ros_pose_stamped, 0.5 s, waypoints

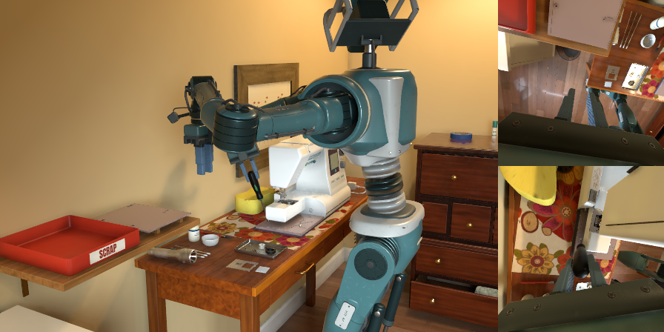R 508 -186 950, -28 -18 -94, -86 -40 33, 25. L 357 328 1098, 0 0 -100, -1 -100 0, 23. Base. Camera -393 1389 1382, 49 -85 -21, -87 -50 -2
right_pose: {position: {x: 0.5080, y: -0.1857, z: 0.9504}, orientation: {x: 0.833, y: -0.528, z: -0.070, w: 0.152}}
right_gripper: {position: 0.0253}
left_pose: {position: {x: 0.3566, y: 0.3285, z: 1.0982}, orientation: {x: -1.000, y: 0.003, z: -0.002, w: 0.001}}
left_gripper: {position: 0.0233}
base: {forward: 0.0000, left: 0.0000, turn_left: 0.000}

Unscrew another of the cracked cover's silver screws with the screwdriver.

right_pose: {position: {x: 0.5096, y: -0.1853, z: 0.9483}, orientation: {x: 0.986, y: -0.014, z: -0.137, w: 0.090}}
right_gripper: {position: 0.0003}
left_pose: {position: {x: 0.3566, y: 0.3283, z: 1.0980}, orientation: {x: -1.000, y: 0.003, z: -0.001, w: 0.001}}
